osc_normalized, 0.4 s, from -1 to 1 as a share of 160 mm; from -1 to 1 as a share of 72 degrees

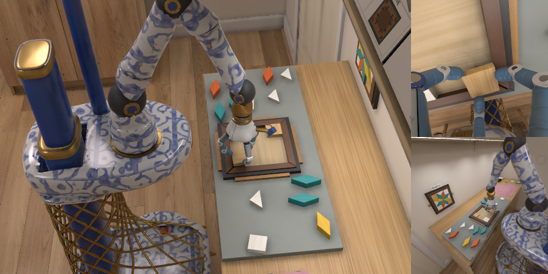R 379 -50 856, -4 -5 -100, -70 -71 6, 52, tips 0 -36 139, 29 16 136, -30 17 137. Base. Camera 283 -1316 2230, 0 70 -71, 100 -6 -7

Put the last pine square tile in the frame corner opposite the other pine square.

[-0.001, 0.008, -0.034, -0.035, 0.042, -0.014, 0.48, 0.000, 0.000, 0.000, 0.000, 0.000, 0.000, 0.000, 0.000, 0.000, 0.000, 0.000, 0.000]
